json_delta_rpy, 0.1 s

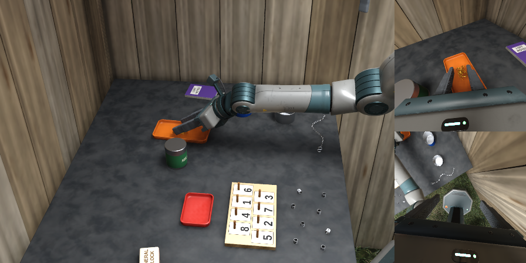R 442 16 1203, 0 0 -100, 0 -100 0, 128. L 769 477 851, 75 25 -60, 32 -95 0, 40. Camera -200 1290 1766, 59 -54 -60, -69 -72 -4

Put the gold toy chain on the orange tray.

{"left": {"position": {"x": -0.2, "y": -0.3, "z": 1.4}}}
